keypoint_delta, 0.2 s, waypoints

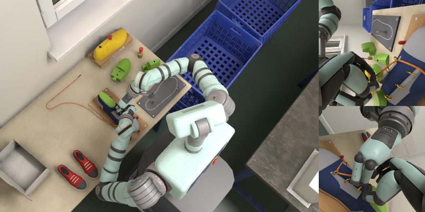R 3 1514 569, -24 97 12, -63 -6 -78, 8, tips 14 25 90, 15 54 92, 5 36 62. L 18 1525 561, -45 76 47, -68 5 -73, 0, tips 13 -33 91, 16 -43 92, 6 -38 53. Base. Camera 2436, 12 93 36, 99 -12 0

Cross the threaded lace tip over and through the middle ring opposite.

R494491507505500506500501499t500499501i500500500 L503501497500504494498503496t502492496i502508495m500501500 B500500500
